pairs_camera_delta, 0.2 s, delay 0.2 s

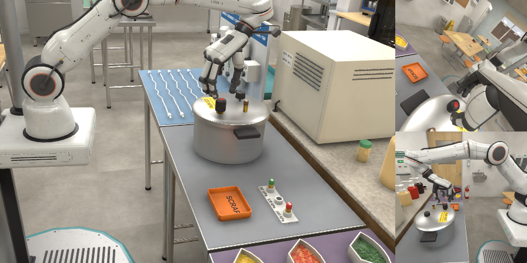R 84 -138 1306, -4 88 47, -85 22 -47, 55, tips 21 28 177, 34 104 178, 9 104 178, -14 57 93, -30 55 85. Base. Camera 735, 5 -89 -46

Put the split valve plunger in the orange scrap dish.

position x=+49 y=-17 z=+6 rotation rx=+0.6 ry=-24.2 rz=-12.7 grip=+1 thumb thumb_x=+0 thumb_y=+0 thumb_z=+0 index index_x=+0 index_y=+0 index_z=+0 middle middle_x=+0 middle_y=+0 middle_z=+0 ring ring_x=+0 ring_y=+0 ring_z=+0 little little_x=+0 little_y=+0 little_z=+0 | base forward=+0 left=+0 turn_left=+0.0
